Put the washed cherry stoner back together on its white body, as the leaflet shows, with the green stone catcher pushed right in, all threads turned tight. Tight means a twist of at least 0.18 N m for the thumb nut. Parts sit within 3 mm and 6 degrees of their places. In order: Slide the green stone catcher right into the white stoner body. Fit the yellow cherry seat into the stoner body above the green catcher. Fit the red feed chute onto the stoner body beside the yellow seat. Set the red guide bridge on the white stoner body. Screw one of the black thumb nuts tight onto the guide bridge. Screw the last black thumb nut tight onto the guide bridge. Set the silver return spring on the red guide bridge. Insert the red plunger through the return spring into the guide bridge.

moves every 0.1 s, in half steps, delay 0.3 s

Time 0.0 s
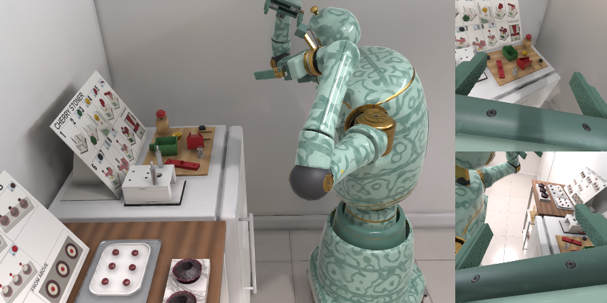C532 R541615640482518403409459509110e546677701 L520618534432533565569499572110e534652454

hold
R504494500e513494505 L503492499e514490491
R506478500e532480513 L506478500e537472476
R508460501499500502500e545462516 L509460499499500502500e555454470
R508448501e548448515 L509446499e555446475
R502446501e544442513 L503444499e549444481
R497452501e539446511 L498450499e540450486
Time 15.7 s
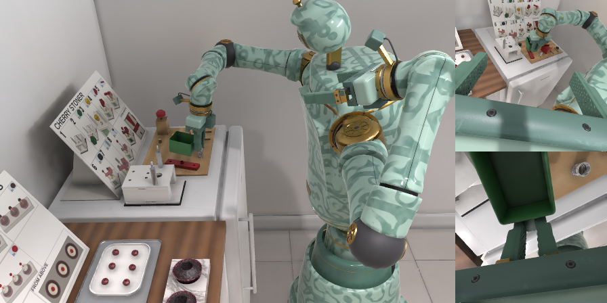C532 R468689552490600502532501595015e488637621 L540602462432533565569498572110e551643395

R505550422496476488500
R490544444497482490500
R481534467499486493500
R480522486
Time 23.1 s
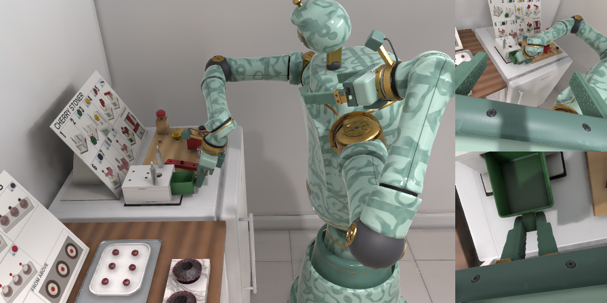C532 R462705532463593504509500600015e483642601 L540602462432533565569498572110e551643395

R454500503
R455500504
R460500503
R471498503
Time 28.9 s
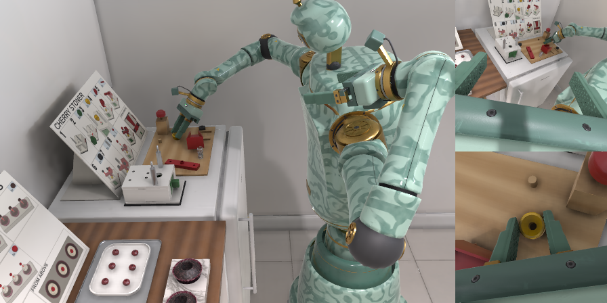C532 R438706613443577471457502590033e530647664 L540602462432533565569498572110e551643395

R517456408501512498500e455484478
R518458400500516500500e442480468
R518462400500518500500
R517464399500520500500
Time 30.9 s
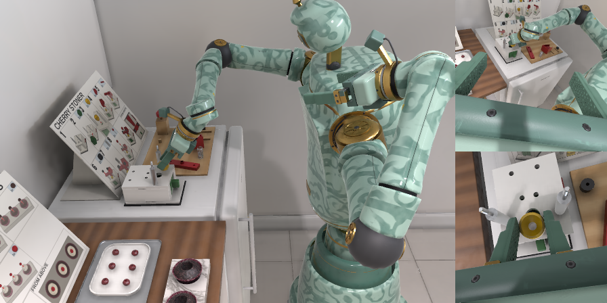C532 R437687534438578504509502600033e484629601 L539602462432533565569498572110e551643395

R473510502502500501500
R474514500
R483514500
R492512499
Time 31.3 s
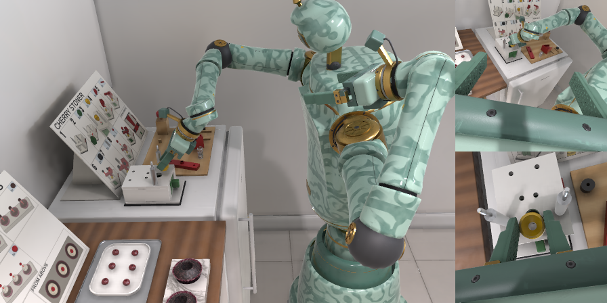C532 R435688534438578504508501600033e484630600 L540602462432533565569498572110e551643395

R497510501e500498496
R502508501e501492498
R503508499e501494498
R502510501e501498498
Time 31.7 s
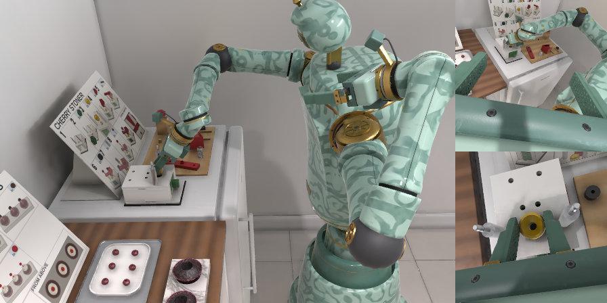C532 R432690534438578505508501600033e484632599 L540602462432533565569498572110e551643395

R500510500
R502510501
R502508501
hold
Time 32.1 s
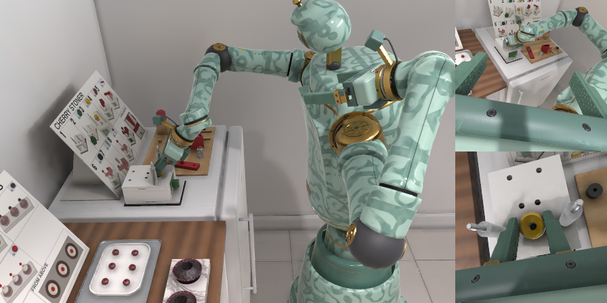C532 R432692534437578505508501600033e484631599 L540602462432533565569498572110e551643395

hold
R500502500500500500510
R500502500500500500505
hold
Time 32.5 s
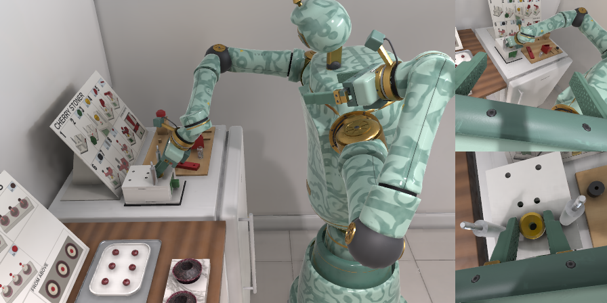C532 R432694534437578504508501600033e484632598 L540602462432533565569498572110e551643395

hold
R506486500
R513466501
R525454501500492500500
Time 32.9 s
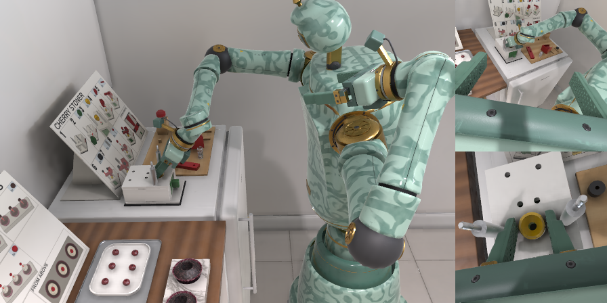C532 R432694534437578504508501600038e484632598 L540602462432533565569498572110e551643395

R539456505501478498500
R548464515500466496500
R546470529500462496500
R542476545501460496482
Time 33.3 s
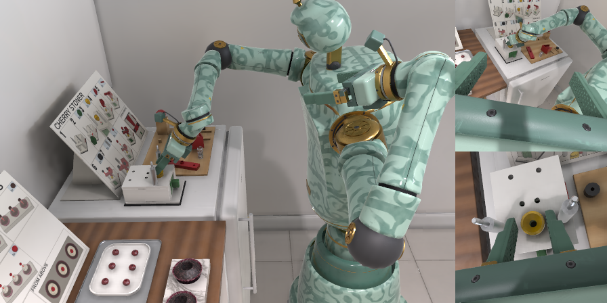C532 R434689534437578503506501600038e484628600 L540602462432533565569498572110e551643395

R534480555501460496500
R529486561501460496500
R523492565501460496500
R517494565501460496500
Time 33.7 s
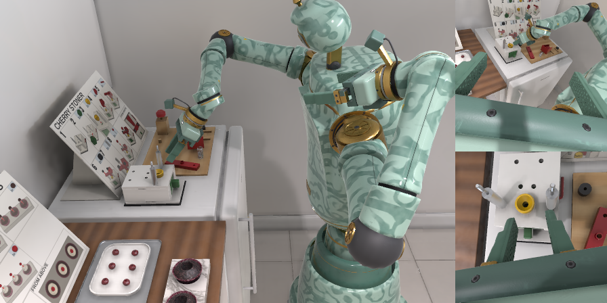C532 R444682539440579487480501598038e488625616 L540602462432533565569498572110e551643395

R515498566501460496500
R511500569501460496500
R509502570501460496500
R507502569503460497500
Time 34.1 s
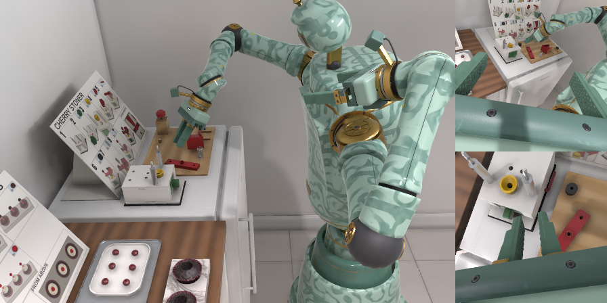C532 R449680552447580472453501588020e498627636 L540602462432533565569498572110e551643395

R507504569503458497500
R505506569503458499500
R504508571503460499500
R502510572505460498500
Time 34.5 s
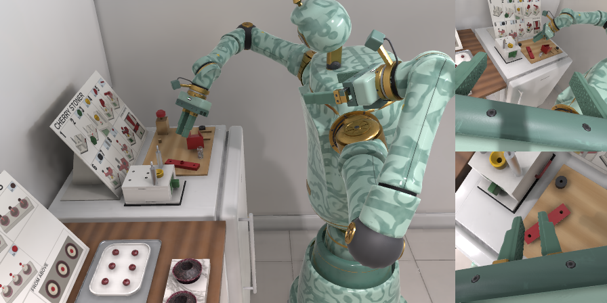C532 R451680568461582458427501569020e512632653 L540602462432533565569498572110e551643395

R502512572505460498500
R502514570505458498500
R502514570504458500500
R499518566504460500500
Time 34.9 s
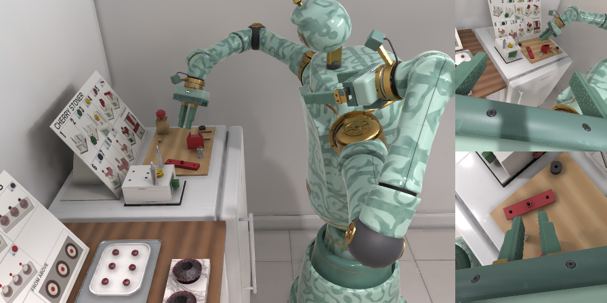C532 R451682581473583450413501548020e518635657 L540602462432533565569498572110e551643395

R499524558504462500500
R499520540503470499500
R501510520503484499500
hold
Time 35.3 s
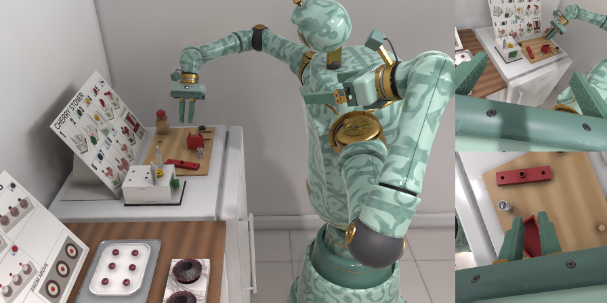C532 R452685596491584446402501518020e520637659 L540602462432533565569498572110e551643395

hold
hold
hold
R499518491499498502500e498502499
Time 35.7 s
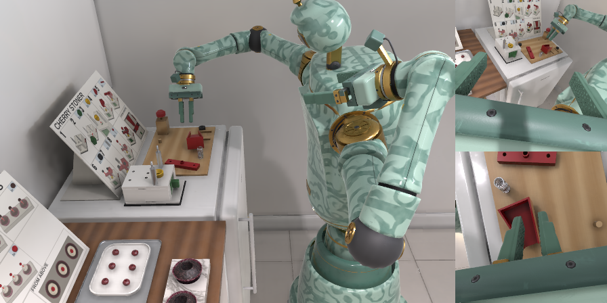C532 R452687600497584446400501508020e519637658 L540602462432533565569498572110e551643395

R500538483e490504494
R501548481
R502542484
R503538488
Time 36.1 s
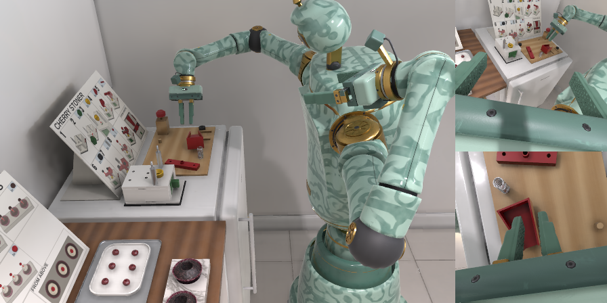C532 R452690599497584446400500507020e519637658 L540602462432533565569498572110e551643395

R502528490
R500518494
R501508498
hold
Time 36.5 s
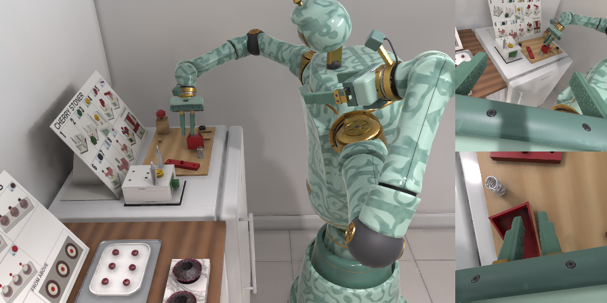C532 R451699596497584446400500507020e517640657 L540602462432533565569498572110e551643395

hold
R502498501500500500480
hold
hold
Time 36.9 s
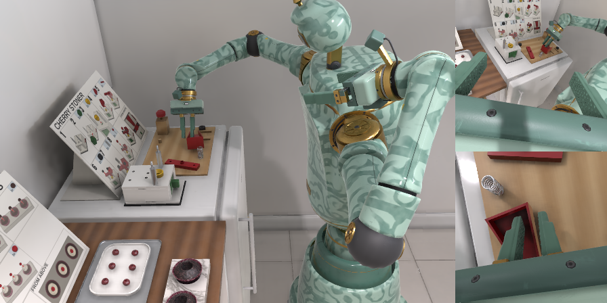C532 R451700595497584446400500507020e517641657 L540602462432533565569498572110e551643395

hold
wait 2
R501478498
R504456495500502500500
R512444486500516500500
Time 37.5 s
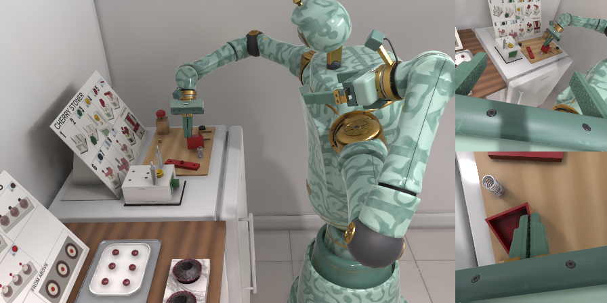C532 R452700595497584446400500507002e517640657 L540602462432533565569498572110e551643395

R518446477500530500500
R511444468498538499500
R496442462498540499500
R475446460500540500500
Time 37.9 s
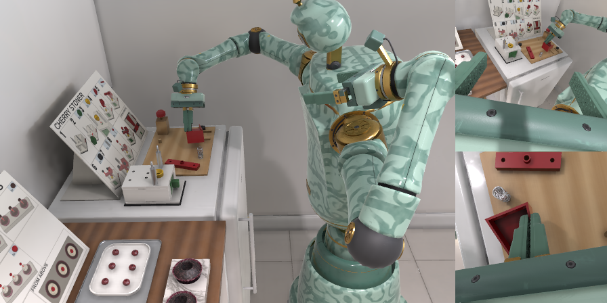C532 R453692593493584447401501514002e518638658 L540602462432533565569498572110e551643395

R457454461499540502500
R446464461499540502500
R441470464500540500500e458468464
R439476465500540500500e456470459
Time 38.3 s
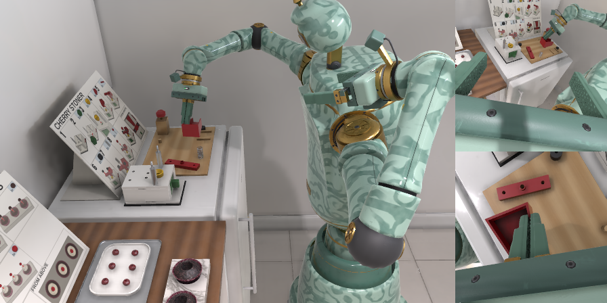C532 R451681586479585451409501541002e520635658 L540602462432533565569498572110e551643395

R436480466500542500500
R437484468500542500500
R437488468501540503500
R439492465501540503500
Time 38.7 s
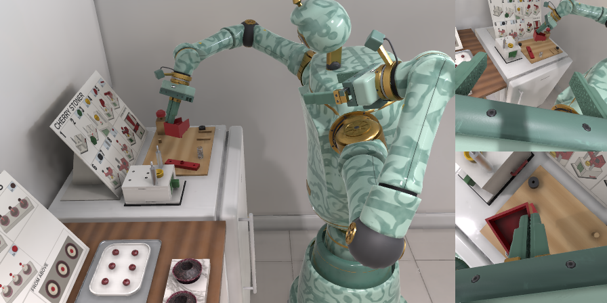C532 R436675578465585461427501568002e508628648 L540602462432533565569498572110e551643395

R438496462500542500500
R441498459500542500500
R444500458500542500500
R452504453499540502500
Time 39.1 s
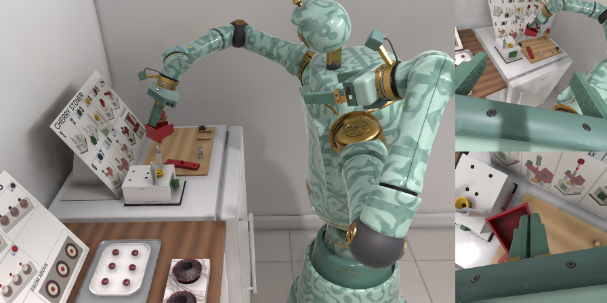C532 R425674571456585471447501585002e501625640 L540602462432533565569498573110e551643395

R458510449499540502500
R471514443502540501500
R486516438500542500500
R505520439500540500500
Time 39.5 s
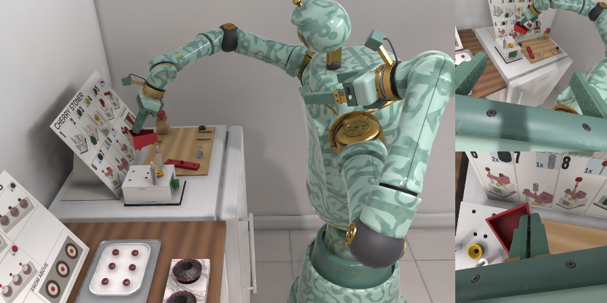C532 R414674562450585485473501596002e492623624 L540602462432533565569498573110e551643395

R518522445500540500500
R523516458500540500500
R523510470500536500500
R515504484500524500500
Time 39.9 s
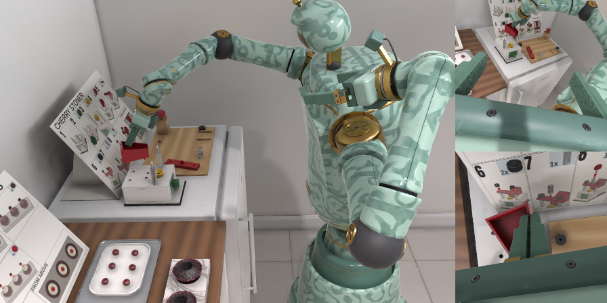C532 R412678550448586501503501600002e487623606 L540602462432533565569498573110e551643395

hold
hold
R501500503
R501502498
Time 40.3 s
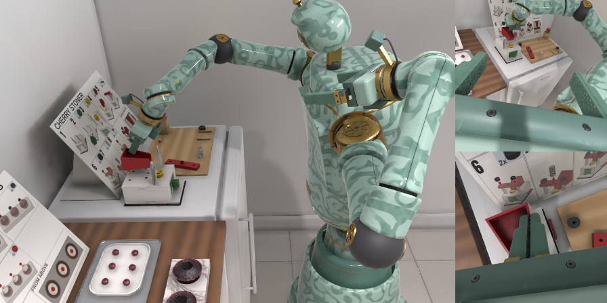C532 R415680544450586512524501597002e486622595 L540602462432533565569498572110e551643395

R501512486499498502500
R501520475
R501520481
R501514492
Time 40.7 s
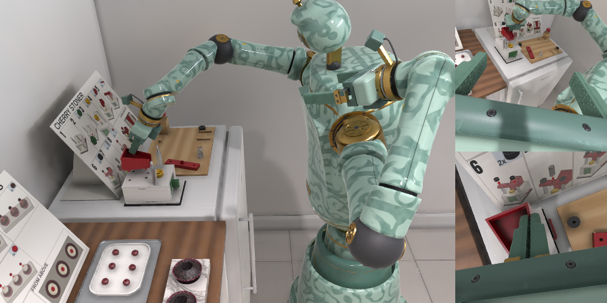C532 R415681544450586512524501597002e485622595 L540602462432533565569498572110e551643395

R500510500
R502510501
R502510501
R500510500e501500498
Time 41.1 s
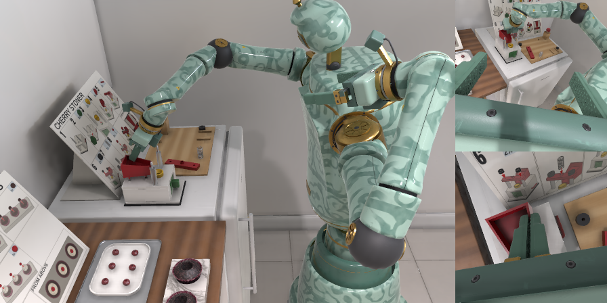C532 R415685540449586511523501597002e485625592 L540602462432533565569498572110e551643395

R500508500498500499500
R502506501
hold
hold
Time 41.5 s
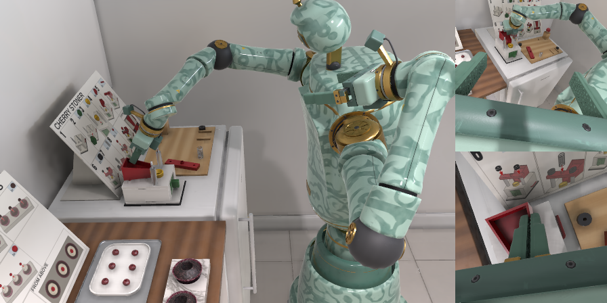C532 R415687540449586511523501597002e485626592 L540602462432533565569498572110e551643395

hold
R500500500502500501512
hold
hold
hold
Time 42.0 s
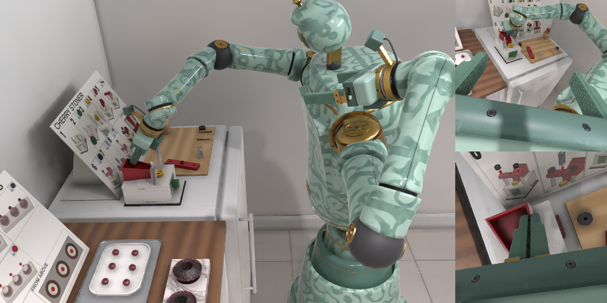C532 R415688541450586511523502597003e485626592 L540602462432533565569498572110e551643395

R504486500
R512464498
R522438500
R535418505500502500500
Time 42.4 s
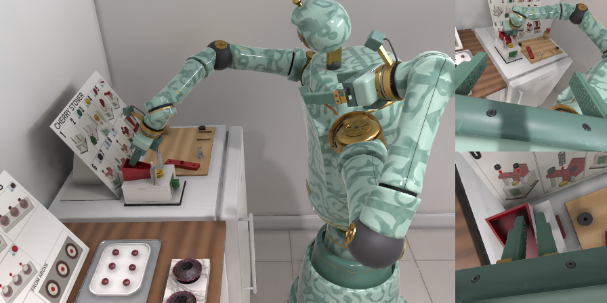C532 R415688540450586511523501597014e485626591 L540602462432533565569498572110e551643395

R551420523499504502500
R571440543499506502500
R581472560499508502534
R584506570501510503500
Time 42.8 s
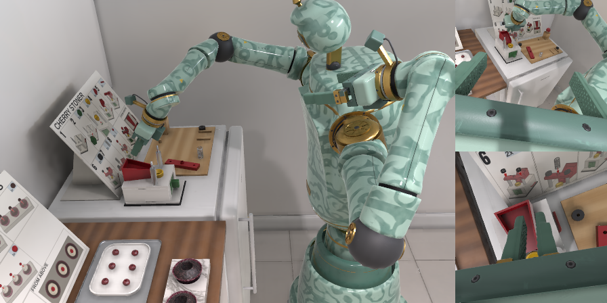C532 R419677540449585511523501597014e487619594 L540602462432533565569498572110e551643395

R579540572502510501500
R571562569502510501500
R560578560502510501500
R549592550502508501500
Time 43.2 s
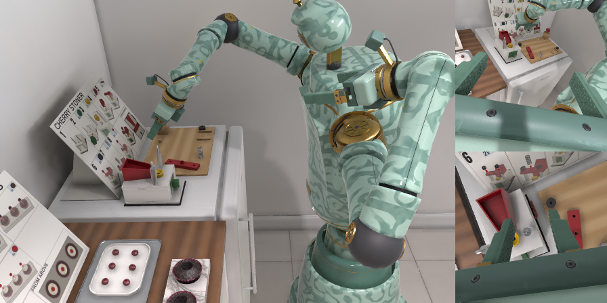C532 R435670551447584514528502596048e492610608 L540602462432533565569498572110e551643395

R534588533500506500500
R520572519500504500500
R510546508e491518494
R504520501500502500500
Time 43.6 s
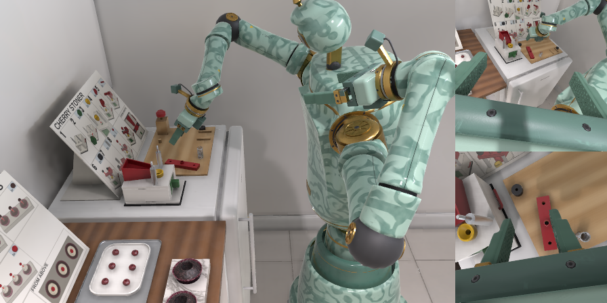C532 R447684564447583518534501594048e493614619 L540602462432533565569498572110e551643395

hold
hold
hold
R495520502
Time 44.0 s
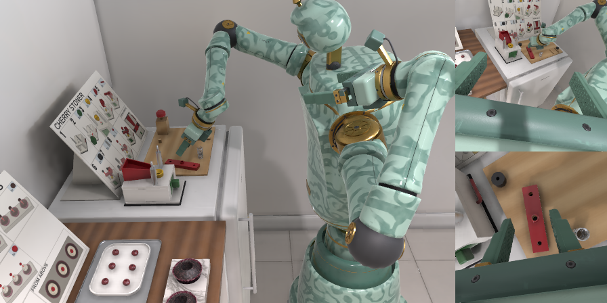C532 R450695566447583519536502593048e492619619 L540602462432533565569498572110e551643395

R491542507502500501500
R488554508
R489550506503502499500
R491540505
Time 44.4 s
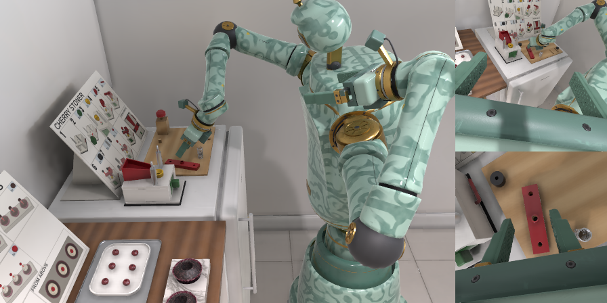C532 R449698566447583520537501593048e491620619 L540602462432533565569498572110e551643395

R492530503500500500500
R495518502
hold
hold
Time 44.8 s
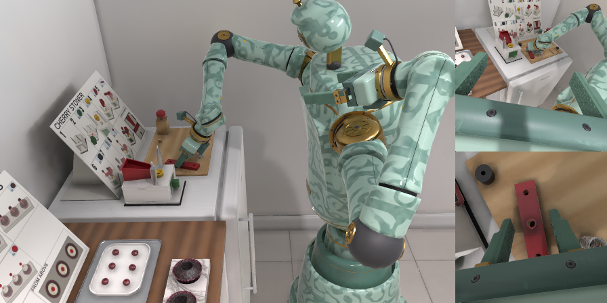C532 R447708568448583521538500593048e489626617 L540602462432533565569498572110e551643395

R500498500500500500460
R500500500500500500460
R500500500500500500460
R502500501500500500490
R502500501500500500490
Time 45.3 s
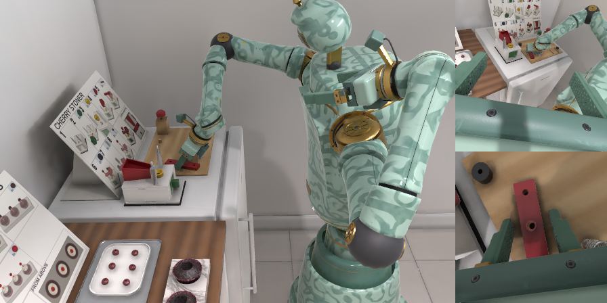C532 R446709568448583521537500593048e488628618 L540602462432533565569498572110e551643395

R502500501500500500490
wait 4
R500478500
R500458500500498500500
R501448498500484500500
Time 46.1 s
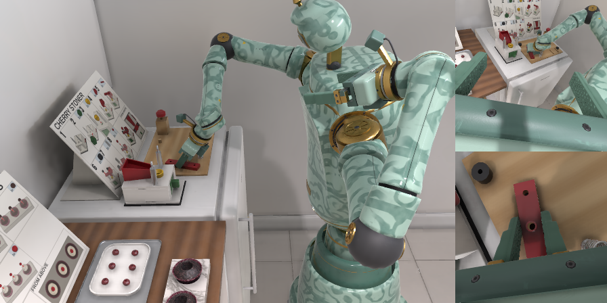C532 R446709568448583521537500593027e488628618 L540602462432533565569498572110e551643395

R500450494500470500500
R501454492500464500500
R502454490500462500500
R504454489499460502500e528476537
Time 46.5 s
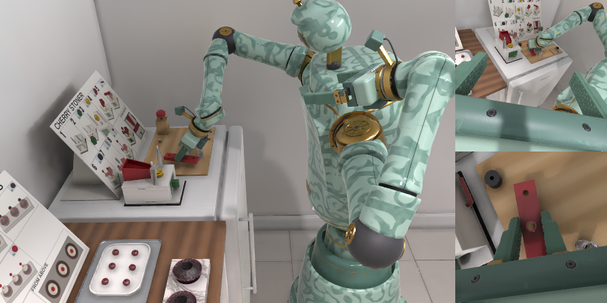C532 R446700567446583515527500596027e491623622 L540602462432533565569498572110e551643395

R505454487499460502500
R506456485500460500500
R507456483500460500500
R507456483500460500500
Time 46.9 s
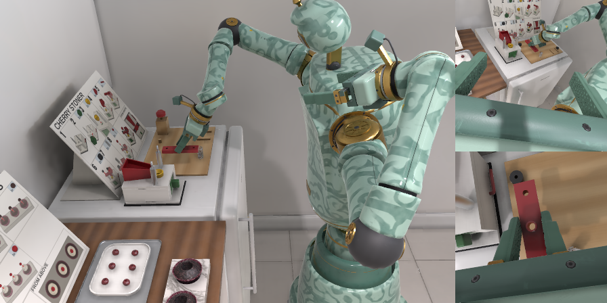C532 R446692565443582501503500600027e495619628 L540602462432533565569498572110e551643395

R507456481500460500500
R507458477500460500500
R508460475500460500500
R507460473498460499500
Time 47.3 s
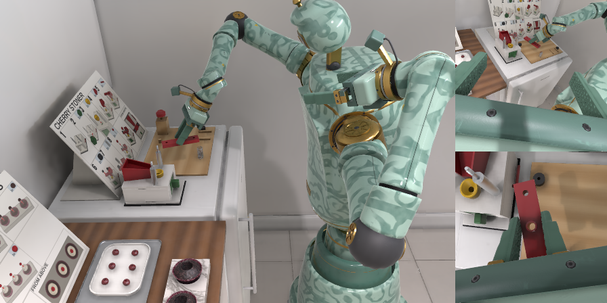C532 R448682561445582483470500596027e502616636 L540602462432533565569498572110e551643395

R507464471498460499500
R506466468499458502500
R504468463499458502500
R501472460500460500500
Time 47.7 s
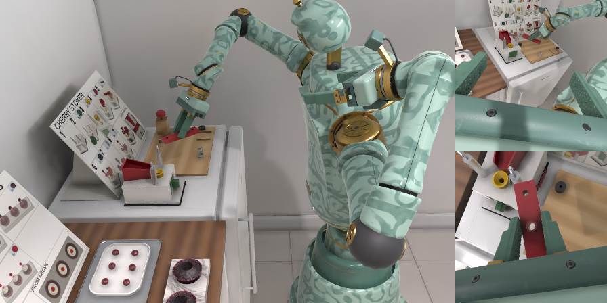C532 R449675556452582469447501585027e504615638 L540602462432533565569498572110e551643395

R500480457500460500500
R496488455500460500500
R493494454500460500500
R489500457499460502500
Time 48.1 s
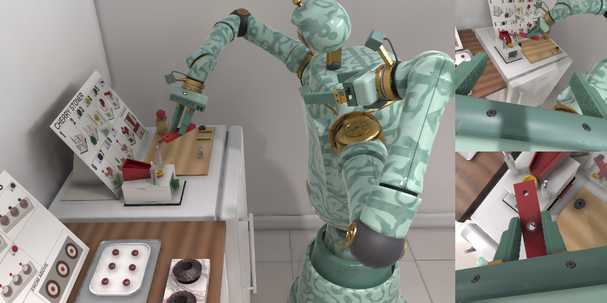C532 R450669549462582456425501566027e503615637 L540602462432533565569498572110e551643395

R487506458499460502500
R485510462500460500500
R484512464500460500500
R485516468500462500500
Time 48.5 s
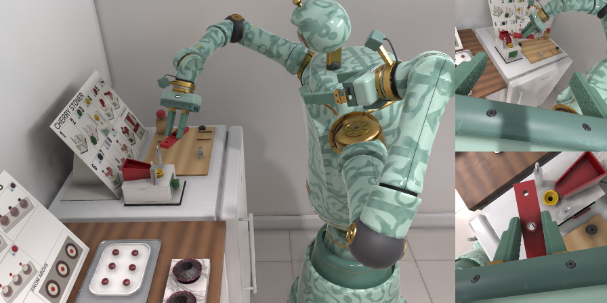C532 R448668539477581447409501542027e498618631 L540602462432533565569498572110e551643395

R487514473500464500500
R491508484499476502500
hold
hold
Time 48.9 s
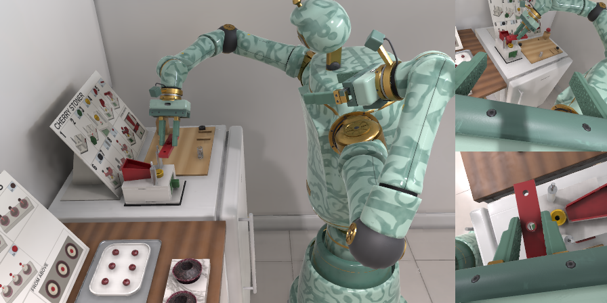C532 R445671532493581442401502515027e492624623 L540602462432533565569498573110e551643395

R502498501
R497500501
R486500503501500498500
R473500504
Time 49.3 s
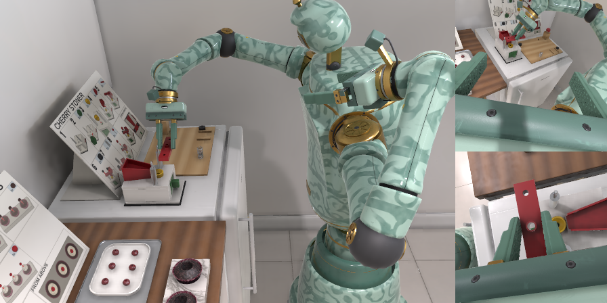C532 R444671531496581441400501507027e490626620 L540602462432533565569498572110e551643395

R464500503
R462502502
R469502503502498501500
R478500502
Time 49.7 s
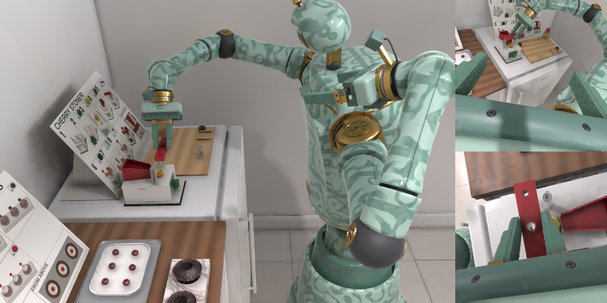C532 R440671531497581441400502507027e489626618 L540602462432533565569498572110e551643395

R488502502
R496508500
R500510500
R502510501
